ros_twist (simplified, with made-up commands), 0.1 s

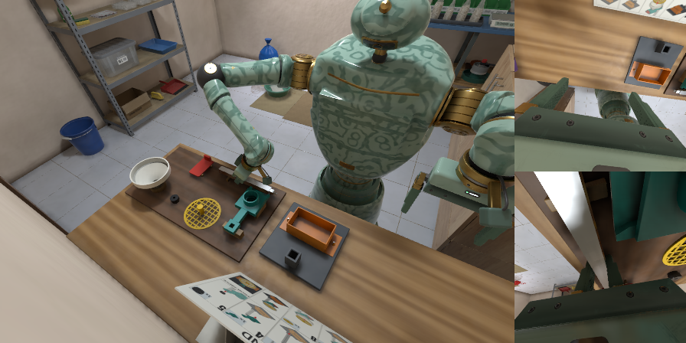R 436 -301 30, 4 -47 -88, 100 8 0, 21. L 480 264 301, 0 0 -100, 0 -100 0, 110. Base. Camera 869 161 719, -52 -45 -72, -60 80 -7

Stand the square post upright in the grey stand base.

right_twist: {linear: {x: 0.009, y: -0.001, z: 0.002}, angular: {x: 0.00, y: 0.00, z: 0.00}}
right_gripper: {position: 0.012}
left_twist: {linear: {x: 0.000, y: 0.000, z: 0.000}, angular: {x: 0.00, y: 0.00, z: 0.00}}
left_gripper: {position: 0.110}
cmd_vel: {linear: {x: 0.000, y: 0.000}, angular: {z: 0.00}}
